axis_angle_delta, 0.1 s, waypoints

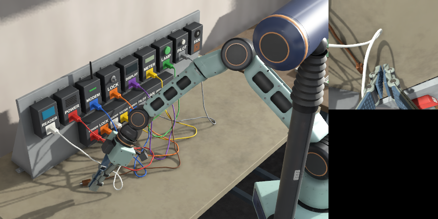R 245 639 43, -12 56 -82, -97 -23 -1, 4. Base. Camera -996 556 1209, 81 -9 -58, -11 -99 0

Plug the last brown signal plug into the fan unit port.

position: 3.4 0.7 0.0; rotation: -0.17 0.00 -0.98 2.0; gripper: 0.7
base: 0.0 0.0 0.0
